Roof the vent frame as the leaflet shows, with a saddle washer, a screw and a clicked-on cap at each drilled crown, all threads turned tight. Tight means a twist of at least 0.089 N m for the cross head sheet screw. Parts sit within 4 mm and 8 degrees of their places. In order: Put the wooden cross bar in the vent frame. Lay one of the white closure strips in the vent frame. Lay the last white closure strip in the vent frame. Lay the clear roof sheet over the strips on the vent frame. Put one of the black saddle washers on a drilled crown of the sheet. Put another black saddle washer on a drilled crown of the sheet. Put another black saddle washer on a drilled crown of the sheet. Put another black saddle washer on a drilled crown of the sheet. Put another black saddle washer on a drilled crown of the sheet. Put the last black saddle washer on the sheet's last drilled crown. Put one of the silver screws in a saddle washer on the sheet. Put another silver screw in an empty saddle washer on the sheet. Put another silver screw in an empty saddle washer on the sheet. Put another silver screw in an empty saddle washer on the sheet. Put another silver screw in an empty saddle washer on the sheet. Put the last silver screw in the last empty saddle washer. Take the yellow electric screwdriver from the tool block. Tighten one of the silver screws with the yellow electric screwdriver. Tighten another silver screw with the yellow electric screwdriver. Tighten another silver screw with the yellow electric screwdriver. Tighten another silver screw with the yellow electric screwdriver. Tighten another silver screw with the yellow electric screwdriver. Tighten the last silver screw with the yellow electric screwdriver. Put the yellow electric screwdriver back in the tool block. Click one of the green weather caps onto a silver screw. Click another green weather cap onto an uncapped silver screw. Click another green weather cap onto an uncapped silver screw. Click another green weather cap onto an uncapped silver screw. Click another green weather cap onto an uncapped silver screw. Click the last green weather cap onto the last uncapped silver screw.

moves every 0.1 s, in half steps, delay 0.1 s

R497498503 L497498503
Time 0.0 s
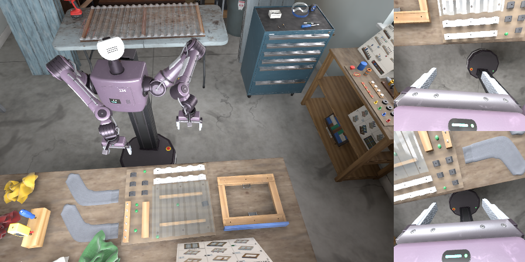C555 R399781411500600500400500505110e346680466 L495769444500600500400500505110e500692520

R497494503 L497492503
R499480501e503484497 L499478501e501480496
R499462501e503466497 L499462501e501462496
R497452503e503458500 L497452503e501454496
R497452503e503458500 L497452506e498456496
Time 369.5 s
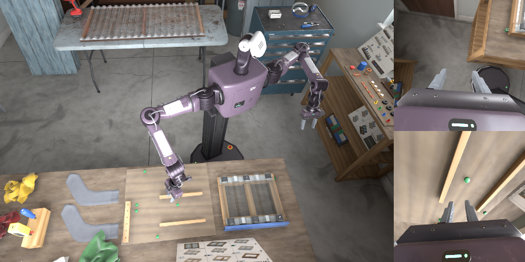C555 R463828362475594477559495419027e445731436 L684802471507593463401501486062e668728569

R396498474493490510500
R396498474495490512500e491502522
R399496474495490512500e494504516
R399496474493490510500e499504510
R400500475495490512500
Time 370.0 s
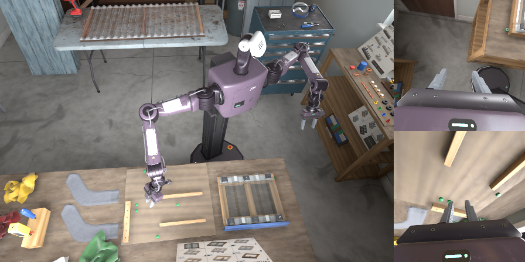C555 R437828354469590470566497425027e444732440 L684802471507593463401501486062e668728569

R413510479495492512500
R433522481493492510500
R457534487
R477542495
R490538499
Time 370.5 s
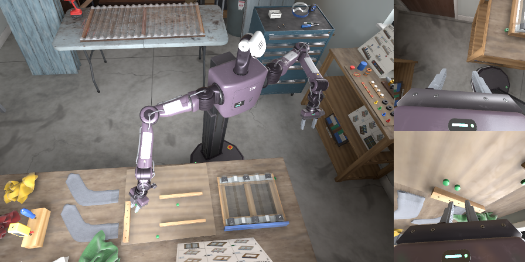C555 R418834349465587465570500429027e445731437 L684802471507593463401501486062e668728569

R499528501
R502514504
hold
hold
hold
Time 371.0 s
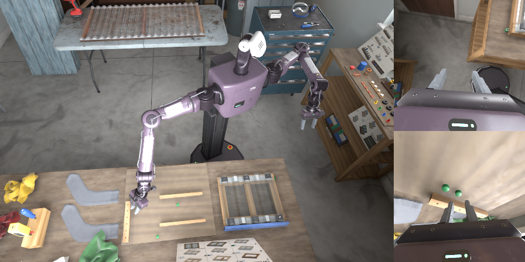C555 R417840349465587465570500429027e447731432 L684802471507593463401501486062e668728569

hold
hold
R503498503
hold
R503498503
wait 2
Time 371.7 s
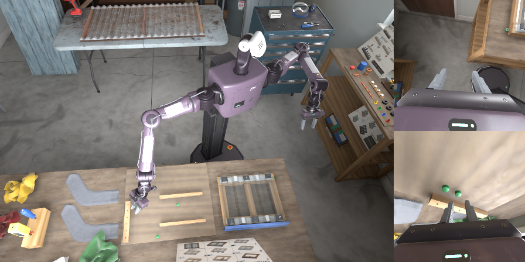C555 R418840349465587465570500429027e447731432 L684802471507593463401501486062e668728569

hold
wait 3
R500504503
R500512503
R500518503
R500520503
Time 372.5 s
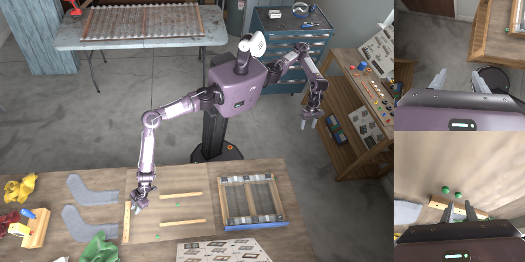C555 R418841349465587465570500429027e448731430 L684802471507593463401501486062e668728569

R500518503
R500514503
hold
R500500503
hold
